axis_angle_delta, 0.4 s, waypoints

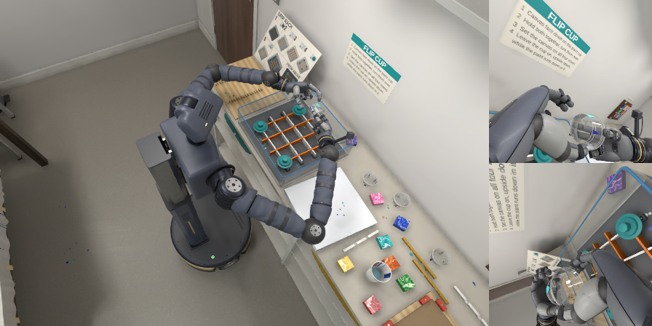R 581 -82 259, 7 97 22, 67 12 -73, 59, tips 14 10 125, 23 84 125, 7 84 126, -10 42 58, -22 41 52. L 590 -16 272, -6 -98 -21, -98 10 -16, 67, tips 15 -6 125, 23 -88 125, 7 -88 125, -10 -40 66, -21 -39 60. Base. Camera -105 -642 1274, 24 43 -87, 87 -50 0

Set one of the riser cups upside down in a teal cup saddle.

right position: 0.1 0.0 -0.1; rotation: -0.84 0.54 -0.11 0.4; gripper: 4.5; thumb: 0.1 0.7 0.0; index: 0.0 -0.3 0.0; middle: 0.0 -0.3 -0.1; ring: 0.0 -0.1 0.1; little: 0.1 -0.1 0.1
left position: 0.0 -2.3 -0.5; rotation: -0.96 0.04 -0.27 0.6; gripper: 6.3; thumb: 0.0 -0.3 -0.1; index: 0.0 0.4 0.0; middle: 0.0 0.4 0.0; ring: 0.0 -0.1 -0.1; little: 0.0 0.0 0.0
base: 0.0 0.0 0.0
